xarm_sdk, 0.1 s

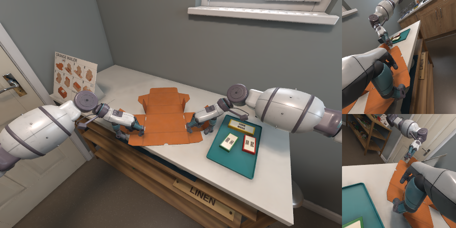R 656 -159 925, 0 17 -98, -2 98 17, 37, tips 23 18 143, 23 98 145, 8 54 93. L 645 167 924, 1 -17 -99, -3 99 -17, 38, tips 23 -18 143, 22 -99 145, 8 -54 93. Base. Head -2 42. Camera 191 -3 1465, 75 -3 -67, -4 -100 0
right.set_servo_cartesian([655.9, -158.8, 924.9, 170.0, 0.1, -179.0])
right.set_gripper_position(267)
right.move_thumb(22.5, 18.2, 143.3)
right.move_index(22.5, 97.9, 144.7)
right.move_middle(8.5, 53.9, 93.1)
left.set_servo_cartesian([645.1, 167.2, 924.2, -170.2, 0.5, -178.4])
left.set_gripper_position(271)
left.move_thumb(22.8, -18.0, 143.2)
left.move_index(22.3, -98.6, 145.0)
left.move_middle(8.4, -54.2, 93.3)
base.move(0.0, 0.0, 0.0)
head.move(-2.4, 41.8)

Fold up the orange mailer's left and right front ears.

right.set_servo_cartesian([655.9, -158.8, 914.9, 170.0, 0.0, -179.0])
right.set_gripper_position(268)
right.move_thumb(22.4, 17.5, 143.6)
right.move_index(22.5, 97.8, 145.0)
right.move_middle(8.5, 53.9, 93.2)
left.set_servo_cartesian([646.1, 165.2, 915.2, -170.2, 0.4, -178.4])
left.set_gripper_position(273)
left.move_thumb(22.7, -17.9, 143.2)
left.move_middle(8.3, -54.3, 93.7)
base.move(-0.1, 0.0, 0.0)
